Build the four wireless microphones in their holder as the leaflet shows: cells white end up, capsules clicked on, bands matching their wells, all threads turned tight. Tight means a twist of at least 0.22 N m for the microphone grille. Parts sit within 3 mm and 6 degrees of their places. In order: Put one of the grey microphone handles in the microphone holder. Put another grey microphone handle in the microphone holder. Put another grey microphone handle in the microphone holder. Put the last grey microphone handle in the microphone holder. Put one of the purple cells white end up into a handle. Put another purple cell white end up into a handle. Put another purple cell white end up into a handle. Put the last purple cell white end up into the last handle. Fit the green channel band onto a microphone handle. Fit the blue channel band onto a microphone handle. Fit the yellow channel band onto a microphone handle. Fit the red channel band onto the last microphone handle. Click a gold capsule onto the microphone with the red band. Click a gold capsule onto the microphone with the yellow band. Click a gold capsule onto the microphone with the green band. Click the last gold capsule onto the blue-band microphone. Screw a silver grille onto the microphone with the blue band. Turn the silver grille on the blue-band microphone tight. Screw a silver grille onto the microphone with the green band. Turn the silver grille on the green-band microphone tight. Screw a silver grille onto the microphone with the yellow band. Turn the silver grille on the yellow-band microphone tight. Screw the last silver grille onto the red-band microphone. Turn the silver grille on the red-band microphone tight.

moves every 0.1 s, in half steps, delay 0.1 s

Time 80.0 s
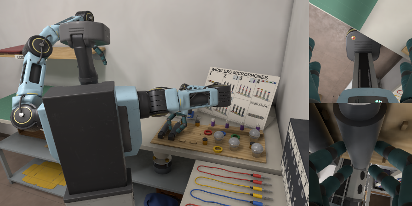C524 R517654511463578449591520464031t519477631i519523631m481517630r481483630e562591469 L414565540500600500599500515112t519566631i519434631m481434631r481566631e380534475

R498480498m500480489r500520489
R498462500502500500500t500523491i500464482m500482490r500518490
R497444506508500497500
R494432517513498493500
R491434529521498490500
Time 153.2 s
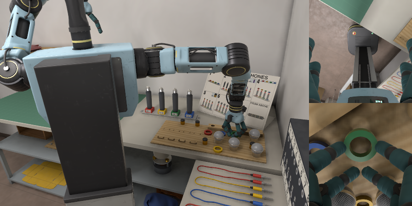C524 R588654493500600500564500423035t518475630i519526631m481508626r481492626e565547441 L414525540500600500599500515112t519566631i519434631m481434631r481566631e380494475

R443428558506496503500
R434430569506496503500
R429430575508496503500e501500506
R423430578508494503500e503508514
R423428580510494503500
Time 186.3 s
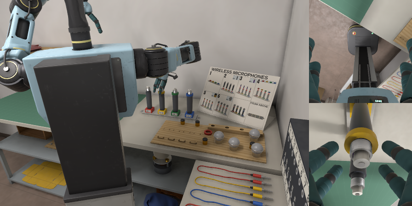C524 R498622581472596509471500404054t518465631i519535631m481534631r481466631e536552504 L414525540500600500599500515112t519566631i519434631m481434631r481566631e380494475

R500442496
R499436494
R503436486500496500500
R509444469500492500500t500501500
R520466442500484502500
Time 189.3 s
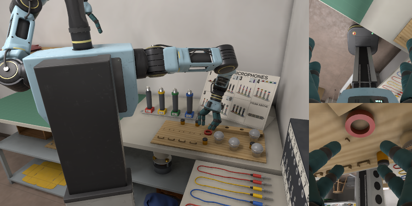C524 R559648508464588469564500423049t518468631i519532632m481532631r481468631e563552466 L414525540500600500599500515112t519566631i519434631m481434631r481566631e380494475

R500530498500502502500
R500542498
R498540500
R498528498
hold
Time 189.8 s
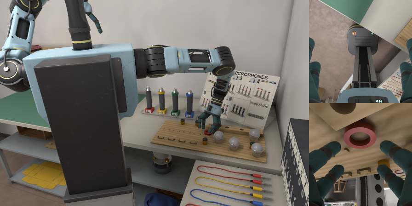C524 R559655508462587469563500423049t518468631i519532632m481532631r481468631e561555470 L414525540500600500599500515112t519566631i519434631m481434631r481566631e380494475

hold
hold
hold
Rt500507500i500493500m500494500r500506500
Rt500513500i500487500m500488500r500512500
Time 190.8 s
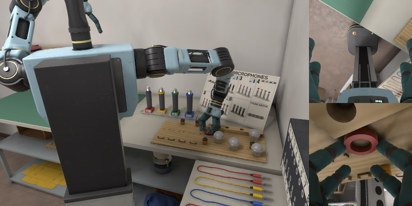C524 R559657508463588470563500423037t518474631i519527632m481521630r481479630e561556471 L414525540500600500599500515112t519566631i519434631m481434631r481566631e380494475

R498480498t500514496i500479493m500488496r500512496
R492462501502502500500t500510498i500485496m500498500r500502500
R477448512502506502500t500506499i500490498m500506503r500494503
R458440526500512504500t500507499i500489498m500507503r500493503
R439440538501518506500t500509498i500487497m500503501r500497501
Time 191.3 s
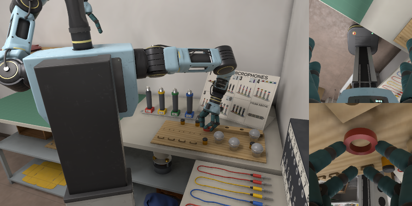C524 R557650509462588471561501421036t518474631i519526631m481513628r481487628e562554468 L414525540500600500599500515112t519566631i519434631m481434631r481566631e380494475

R426440547501522506500t500510498i500485496m500498499r500502499
R415444555503526508500t500511497i500483495m500495498r500505498
R407446559503528510500t500512497i500481494m500494498r500506498
R404446562503530510500t500513497i500479494m500494498r500506498
R402446564503530510500i500479493
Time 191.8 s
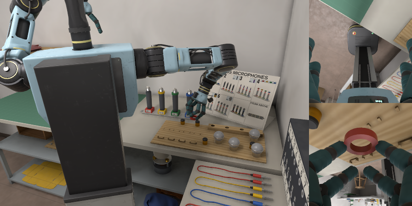C524 R539638521453586480546505411035t518475631i519526631m481511627r481489627e563551466 L414525540500600500599500515112t519566631i519434631m481434631r481566631e380494475

R402446564503530510500
R400448566505530510500
R402448568505530508500
R404450570507532507500
R409450575507532507500
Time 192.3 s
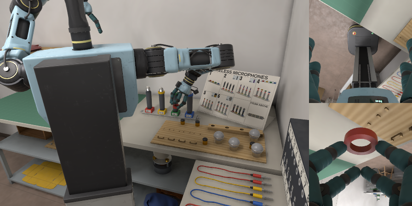C524 R517626537445583494524509403035t518475631i519526631m481508626r481492626e562551469 L414525540500600500599500515112t519566631i519434631m481434631r481566631e380494475

R411452579507532507500
R416452585507532507500e479498552
R418454588509532507500
R425456594509530507500
R429458597509530505500
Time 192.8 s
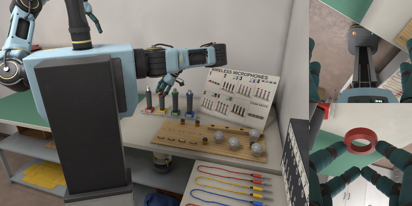C524 R498616556441580512499514401035t518475631i519526631m481508626r481492626e558551479 L414525540500600500599500515112t519566631i519434631m481434631r481566631e380494475

R433462599509530505500
R438466601509530505500
R443472594508530503500
R448478585508526503500
R462492564508520501500
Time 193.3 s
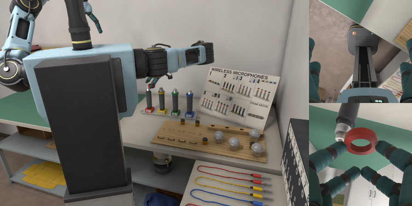C524 R483608579443577528477518404035t518475631i519526631m481508626r481492626e548551493 L414525540500600500599500515112t519566631i519434631m481434631r481566631e380494475

R474506543506514501500
R488510519
R495506507
Rt500511497i500482495m500503501r500498501
Rt500507498i500488497m500508503r500492503
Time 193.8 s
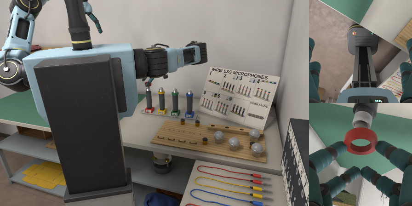C524 R479609586444576535469520407035t518475631i519526631m481508626r481492626e542552499 L414525540500600500599500515112t519566631i519434631m481434631r481566631e380494475

Rt500506499i500490498m500509503r500491503
hold
R500500498504502498500
R500504496506502497500
R500506496
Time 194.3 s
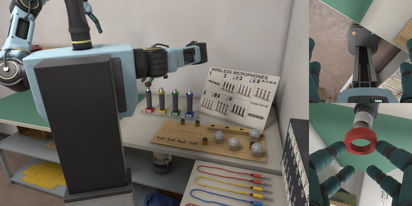C524 R479609587445575536469522408036t518475631i519527631m481516629r481484629e543552499 L414525540500600500599500515112t519566631i519434631m481434631r481566631e380494475

R500508498
R498508498
R498510498
R498510498
R498510498
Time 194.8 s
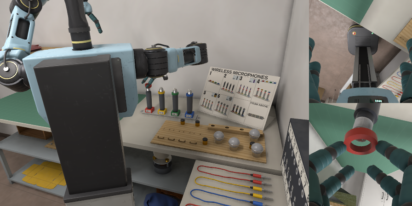C524 R479612587446575537469523408036t518475631i519527631m481517629r481484629e543553499 L414525540500600500599500515112t519566631i519434631m481434631r481566631e380494475

R498508498
R498506498
R498506498
R498506496
R498504498
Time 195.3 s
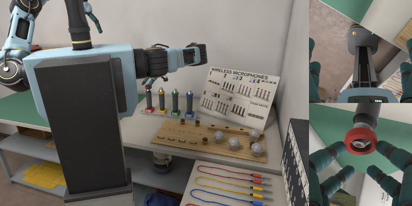C524 R479614587446575537469523408036t518475631i519527631m481517629r481484629e542554499 L414525540500600500599500515112t519566631i519434631m481434631r481566631e380494475

R498502498
R496500502
R496500502
R494500505
R494498505498500498500
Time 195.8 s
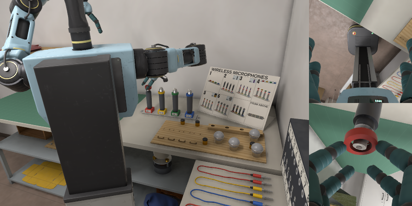C524 R479615588446575537469523408036t518475631i519527631m481517629r481484629e541554500 L414525540500600500599500515112t519566631i519434631m481434631r481566631e380494475

R494500505489500495500
R495500507479500490500
R495502507473500487500
R495500507471500487500
R494502503473500489500t500508498i500487497m500498500r500502500
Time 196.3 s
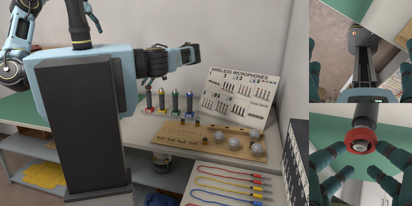C524 R478615589450582527470513405036t518475631i519527631m481517629r481483629e536554504 L414525540500600500599500515112t519566631i519434631m481434631r481566631e380494475

R496502500479500490500t500509498i500485496m500497499r500504499
R498504496487500493500t500508498i500487497m500499500r500502500
R499504494t500506498i500489497m500501500r500498500
R499506494
R499506494
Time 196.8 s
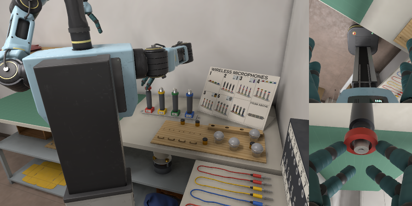C524 R478617589455588516471503404036t518475631i519527631m481516629r481485629e528553509 L414525540500600500599500515112t519566631i519434631m481434631r481566631e380494475

R499508494r500499500
R500508496
R498508496
R498508498
R498510496
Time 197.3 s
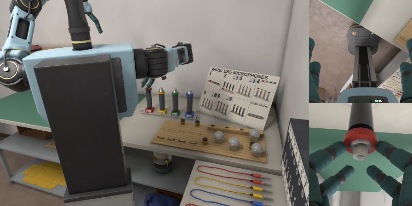C524 R478619589455588516471503404036t518475631i519526631m481516629r481483629e528554509 L414525540500600500599500515112t519566631i519434631m481434631r481566631e380494475

R498510496
R498508496
R500506498t500505499i500492498
R500504498t500502500i500497500
Rt500499500i500501500m500501500r500499500
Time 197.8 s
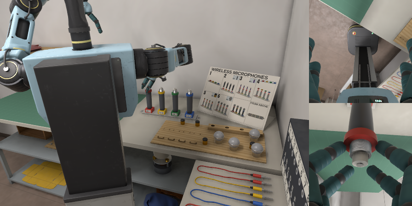C524 R478621589455588516471503404036t518474631i519527631m481516629r481483629e528555509 L414525540500600500599500515112t519566631i519434631m481434631r481566631e380494475

R498498496t500497500i500503500m500503500r500497500
Rt500495500i500505500m500506501r500494501
Rt500490500i500509500m500515502r500486502
Rt500494500i500505500m500514502r500486502
Rm500512501r500489501
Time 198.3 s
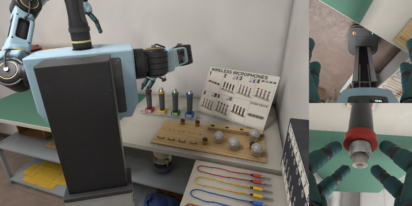C524 R478621589455588516471503404051t518467631i519533632m481525630r481475630e527555509 L414525540500600500599500515112t519566631i519434631m481434631r481566631e380494475

Rr500494500
Rr500497500
Rm500502500r500498500
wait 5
R500498496
hold
hold
R498498496
hold
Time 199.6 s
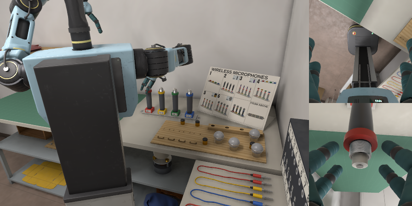C524 R478621589455588516470503404053t518465631i519534632m481534631r481466631e528555509 L414525540500600500599500515112t519566631i519434631m481434631r481566631e380494475

R498494496
R498480496e498486502
R498462496
R498444496
R499434494
R503434486500498496500
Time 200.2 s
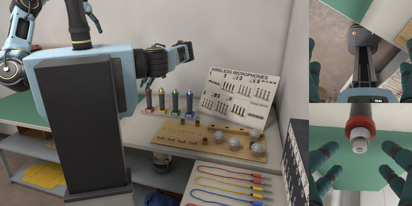C524 R478615589455588517470503405053t518465631i519534632m481534631r481466631e529552509 L414525540500600500599500515112t519566631i519434631m481434631r481566631e380494475

R509444469497496492500t500501500i500499499m500499500r500501500
R516470440495494486500t500504500i500493499m500493500r500507500
R526498415492492479500t500503500i500497500m500497500r500502500
R536526398491488473500t500504499i500494499m500494499r500506499
R546542391491486471500t501500500i500499500m500499500r500501500
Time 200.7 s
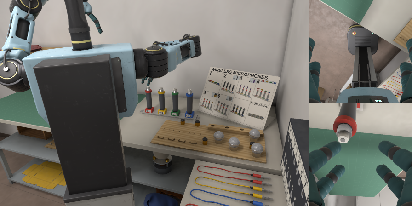C524 R482607578463592513474503403046t518468631i519531631m481531631r481469631e536545504 L414525540500600500599500515112t519566631i519434631m481434631r481566631e380494475

R556554396489486469500t500504499i500494499m500494499r500507499
R565560403489486469500t500500501i500500501m500500501r500500501
R574566414491486467500t500504500i500495500m500495500r500505500
R581570422493486467500t500502501i500500501m500500501r500499501e527502467
R585572429493486467500t500504499i500494499m500494499r500506499e524506474
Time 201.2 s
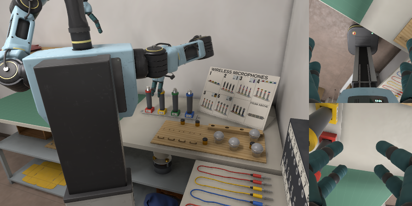C524 R497620557485599505485502401039t519472631i519527631m481526631r481474631e547545495 L414525540500600500599500515112t519566631i519434631m481434631r481566631e380494475

R588572435493486469500t500501500i500499500m500499500r500501500
R586572439495488468500t500501500i500501500m500501500r500499500
R585572443495488470500i500500501m500500501r500499500
R576570450497488472500t500501500i500501500m500501500
R564564458498490476500
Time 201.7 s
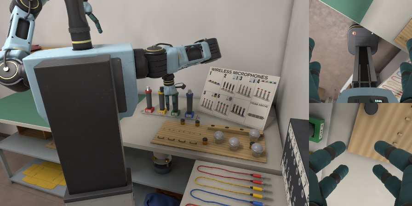C524 R517637544508600501495501400035t519474631i519525631m481525631r481475631e553548488 L414525540500600500599500515112t519566631i519434631m481434631r481566631e380494475

R545556469498494484500
R526546479499496490500
R511528491
hold
hold
